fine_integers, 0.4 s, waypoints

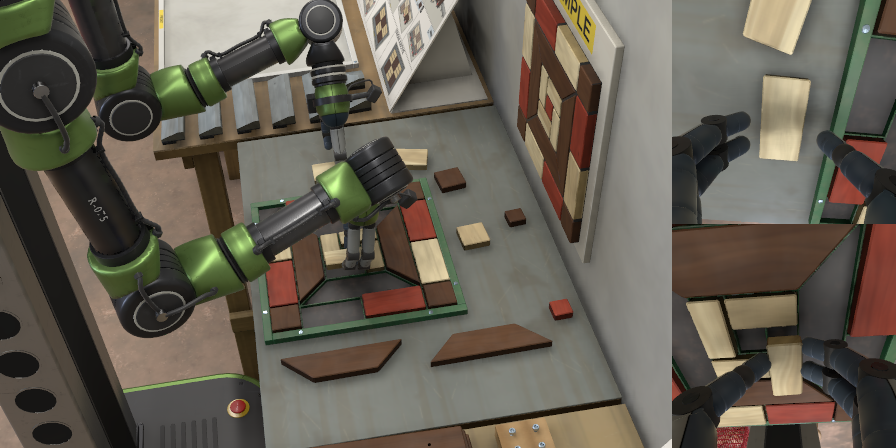R 410 -32 48, -17 0 -99, 3 -100 -1, 24, tips 0 -19 145, 12 22 147, -12 21 147. L 421 210 48, 0 0 -100, 0 -100 0, 56, tips 0 37 145, 12 -36 147, -12 -36 146. Base. Camera 323 -1066 1107, 5 72 -69, 99 -14 -8
41043,-3224,4806,-31261,-418,2692,2386,0,-1942,14526,1152,2197,14651,-1152,2111,14683,42093,20992,4847,31375,69,23,5602,0,3681,14541,1151,-3627,14656,-1152,-3634,14649,0,0,0

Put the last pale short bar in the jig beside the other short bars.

40945,-3317,4663,-31301,-3,2634,895,0,-982,14223,1151,1484,14455,-1151,1262,14418,42111,21054,4821,31374,69,21,5635,0,3739,14543,1152,-3610,14651,-1152,-3630,14643,3,14,-2
